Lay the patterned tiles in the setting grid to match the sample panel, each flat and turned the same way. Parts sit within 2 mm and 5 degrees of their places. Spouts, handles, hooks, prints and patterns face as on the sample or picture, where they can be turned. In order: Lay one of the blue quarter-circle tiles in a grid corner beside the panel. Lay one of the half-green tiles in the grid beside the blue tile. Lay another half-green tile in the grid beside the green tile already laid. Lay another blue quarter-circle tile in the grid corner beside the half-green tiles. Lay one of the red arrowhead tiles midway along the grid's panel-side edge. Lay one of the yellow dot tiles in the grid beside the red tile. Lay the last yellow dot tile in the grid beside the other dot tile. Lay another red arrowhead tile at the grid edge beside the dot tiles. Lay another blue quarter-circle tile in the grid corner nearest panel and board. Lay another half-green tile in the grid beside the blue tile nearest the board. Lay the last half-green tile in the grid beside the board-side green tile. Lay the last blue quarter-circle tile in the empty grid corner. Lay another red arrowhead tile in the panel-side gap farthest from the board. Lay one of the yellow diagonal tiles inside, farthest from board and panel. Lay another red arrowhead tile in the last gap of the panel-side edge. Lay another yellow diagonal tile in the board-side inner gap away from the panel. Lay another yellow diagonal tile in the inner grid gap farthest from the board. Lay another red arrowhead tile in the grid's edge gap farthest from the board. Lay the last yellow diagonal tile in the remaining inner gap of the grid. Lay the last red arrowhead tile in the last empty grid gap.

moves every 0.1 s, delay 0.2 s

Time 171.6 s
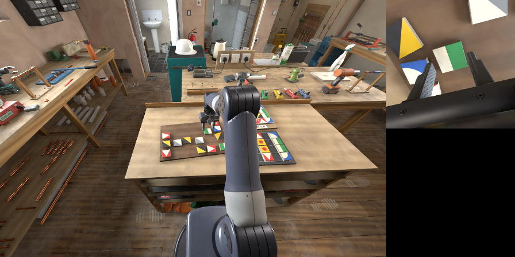C546 R526658399501600500401501483052e532555328

hold
R501499499
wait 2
R501505500500499501500
R501511501
R501512500
R500508499
R500505499
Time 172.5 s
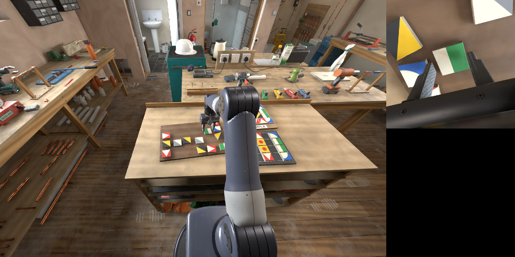C546 R526661400500600500402500482052e532556329

R500502499
hold
R501500499501500500491
hold
hold
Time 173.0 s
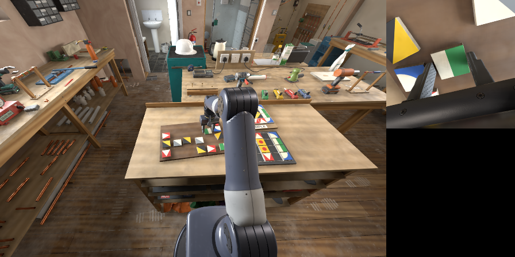C546 R526663400500600500402500482051e532557330

hold
R500499499500500500494
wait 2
R501499499
R501498499
R501492499
R503485498
R510479494
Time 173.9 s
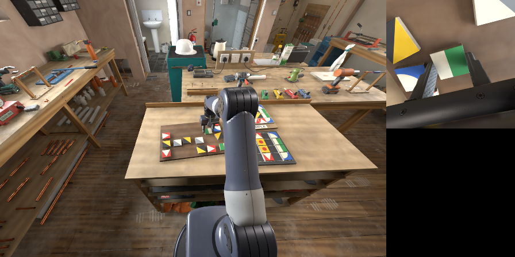C546 R526663400500600500402500482047e532557330

R519478490500501500500
R531484486500503500500
R541492481499503500500
R547496478500503500500
R549496477500503500500
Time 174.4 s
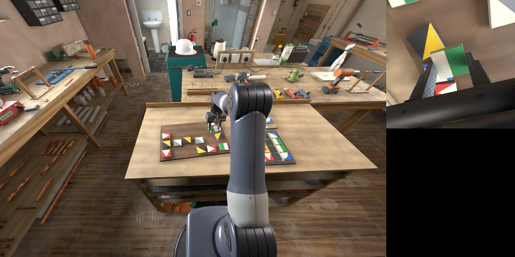C546 R536654395500600500401500485047e537551324

R550496476500503499500
R550497477500503499500
R548497478500503500500
R545499479500503500500
R537503482500503500500
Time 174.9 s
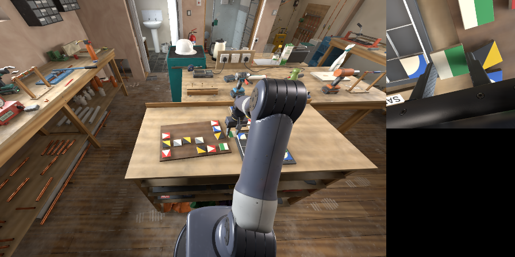C546 R563652383499600500400499490047e548545317

R530507486499503500500
R518510491499502499500
R509511495500502499500
R503507498
hold
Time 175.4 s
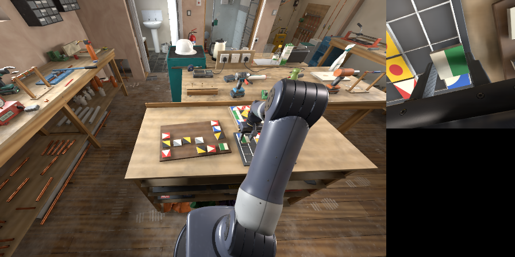C546 R578656375499600500400499495047e557544314

hold
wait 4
R499500499
hold
hold
hold
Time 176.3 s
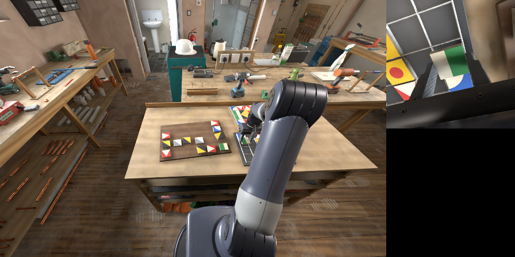C546 R579657375500600500400500496047e557545314

R500503500
R500508500
R500509500
R500507499
R500505499
R500504499
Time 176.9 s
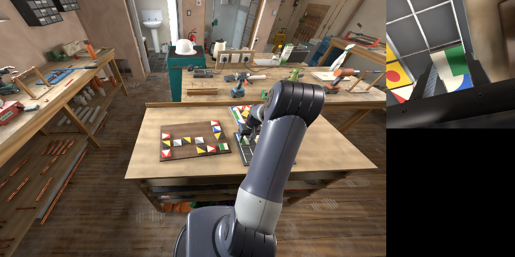C546 R579660376500600500400500496047e558546316

R500503499
hold
hold
hold
R500500499500500501511
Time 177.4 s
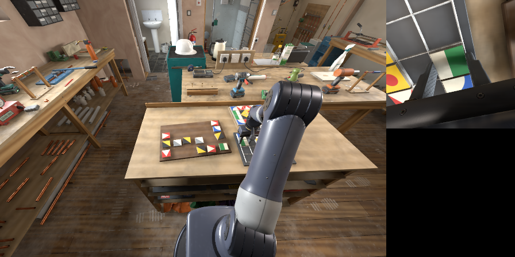C546 R579662375500600500400500496047e558547317

hold
hold
hold
hold
hold
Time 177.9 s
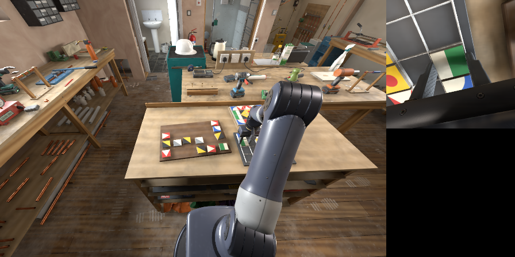C546 R579663375499600500400499496047e558547317

R500499500
hold
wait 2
R499493499
R497486498
R489482497
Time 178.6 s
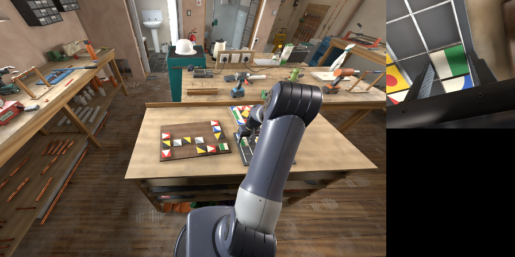C546 R579662375499600500400499496058e558547317

R480482495500499500500
R468486492500498499500
R459491490
R455494490500498500500
R456495490
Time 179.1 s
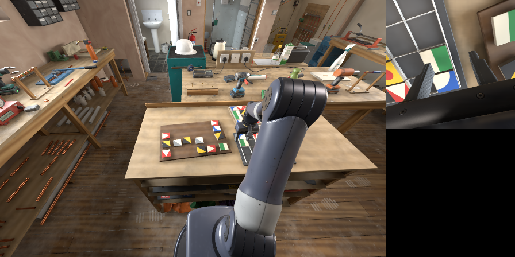C546 R570655374500600500400500495058e552542312

R463500491500498501500
R472507493
R484512495500499500500
R493512497500499500500
R498507499
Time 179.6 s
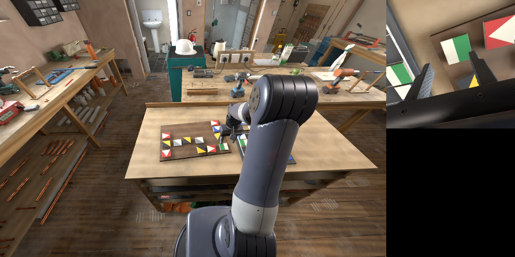C546 R549654369500600500400500492058e543538308

hold
R501500500
hold
hold
hold
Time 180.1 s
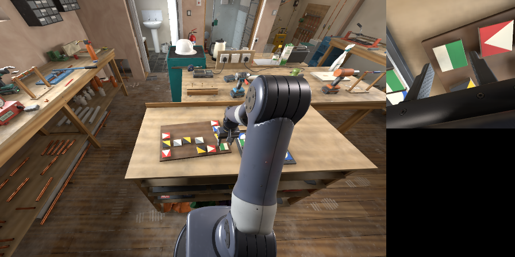C546 R547658369500600500400500491058e542539310

R500506499
R499512499
R499512499
R500508499
R501504499
R501502499
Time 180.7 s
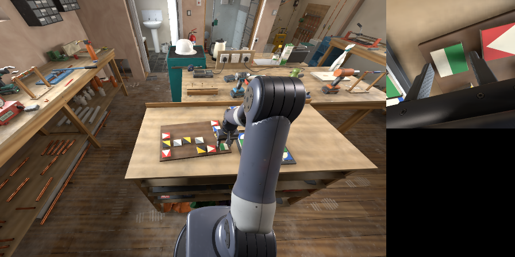C546 R547662369500600500400500491058e542541312

R500501499
hold
hold
R501500499500500500485
hold
hold
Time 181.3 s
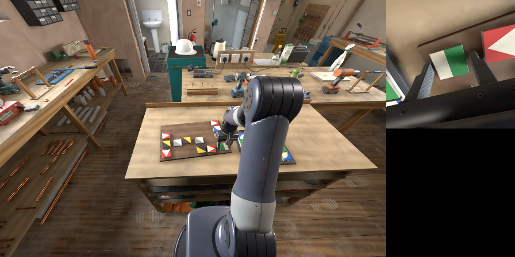C546 R547663369500600500400500491058e543541313

R500499500
hold
hold
R500499499500500500494
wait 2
R501492499
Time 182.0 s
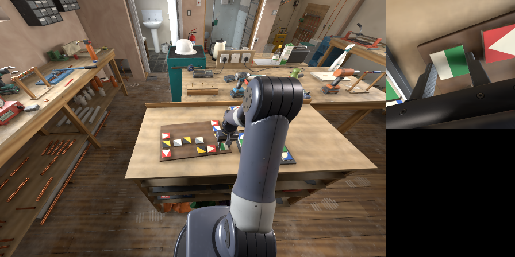C546 R547663369500600500400500491047e543542313

R503485499
R509479498
R517477496500501500500
R531483493
R543491492500502500500
R547496491
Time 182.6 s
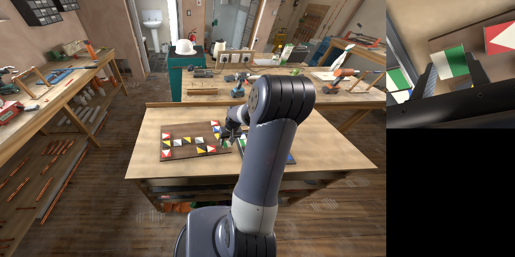C546 R552654368500600500400500492047e546538306

R546497491500502500500
R541501492500502499500
R532506494500502499500
R519511496
R508512498500501500500
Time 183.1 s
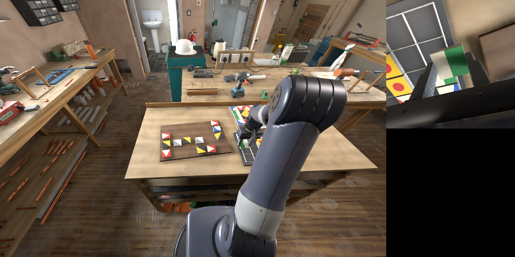C546 R574653364499600500400499495047e554538305

R502507499
R500502499
hold
hold
R500504499
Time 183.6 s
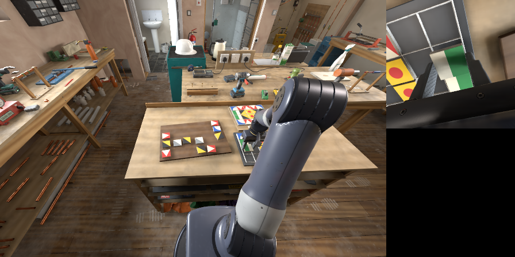C546 R579658362499600500400499496047e557540307

R500508498
R500508499
R500506500
R500506500
R500505499
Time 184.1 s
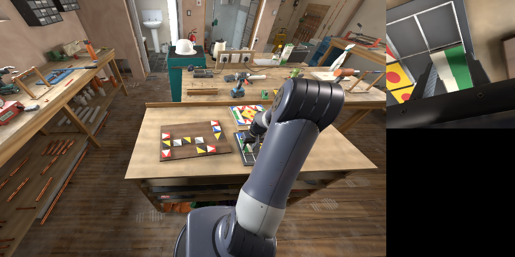C546 R579661362499600500400499496047e558541309

R500503499
R500501499
hold
hold
R500500499500500500511
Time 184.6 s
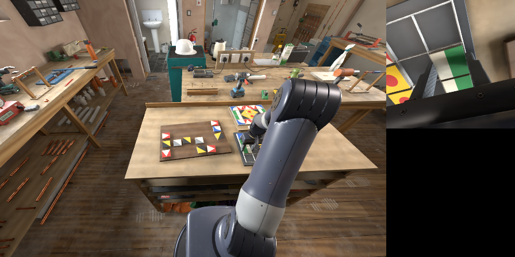C546 R579663362499600500400499496047e558542310

hold
hold
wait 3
R499492500
R497486503
R491483509500499500500
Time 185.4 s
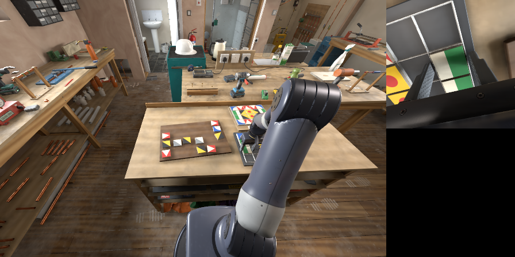C546 R579663362499600500400499496058e558541309

R484484516
R477489525
R471494532
R467496536
R466495537
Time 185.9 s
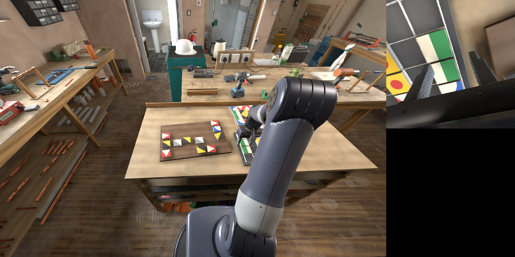C546 R573655370500600500400500496058e554541310

R465494538500499500500
R465494538
R467496536
R469499533501499501500
R474504528
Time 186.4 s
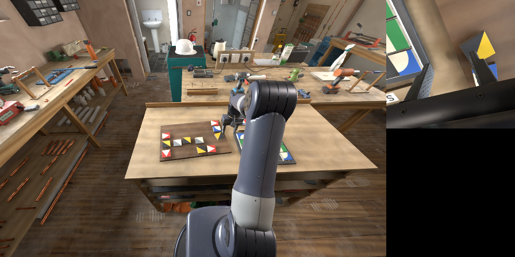C546 R554653391500600499400500495058e546548321

R481509521
R489511512
R495511505
R499507501
hold
